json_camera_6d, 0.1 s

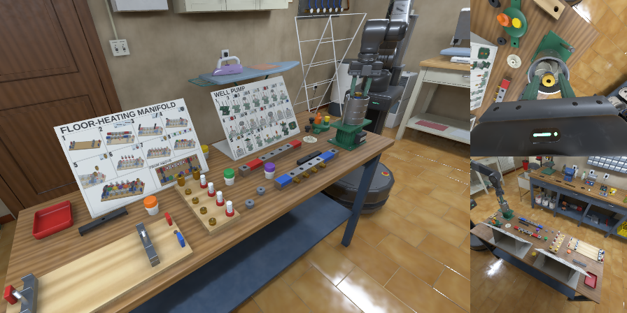R 514 -267 930, 4 85 53, 96 12 -27, 39. Base. Camera 1297, -4 -85 -52
{"arm": {"position": [0.514, -0.267, 0.930], "rotation": [0.292, -0.517, 0.805, 0.955, 0.118, -0.271], "gripper": 0.039}, "base": [0.000, 0.000, 0.000]}

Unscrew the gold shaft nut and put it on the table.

{"arm": {"position": [0.514, -0.266, 0.930], "rotation": [0.290, -0.517, 0.805, 0.956, 0.117, -0.269], "gripper": 0.000}, "base": [0.000, 0.000, 0.000]}
